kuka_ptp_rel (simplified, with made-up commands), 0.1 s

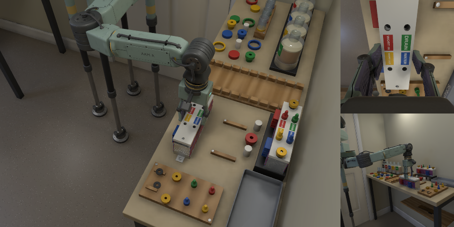R joints 66 94 -81 91 94 -99 -90, 741 -191 92, 0 0 -100, 90 44 0, 55. Torso joints 592. Base. Camera 1169 -644 889, -48 40 -78, 65 76 -1

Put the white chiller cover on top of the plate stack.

PTP_REL {A1 0.02, A2 -0.26, A3 -0.18, A4 0.09, A5 -0.25, A6 0.18, A7 0.02}
GRIP(45.9)
